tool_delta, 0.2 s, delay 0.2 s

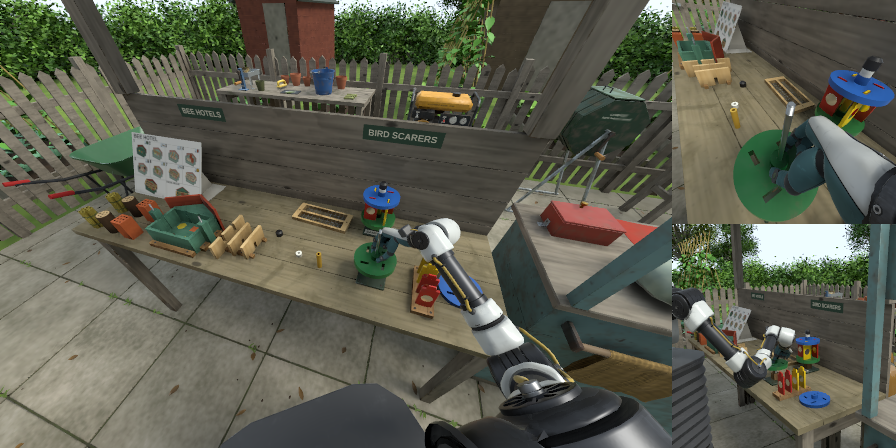R 135 571 470, -45 88 -15, -34 -1 94, 13, tips 18 27 124, 16 65 125, 7 45 63, -10 43 56, -22 41 51. Base. Camera 689, 0 68 73, 100 0 0

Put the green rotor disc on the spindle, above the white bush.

R490500519500500500487t502520494i502479492m500499501r500500500l501499501 B500500500
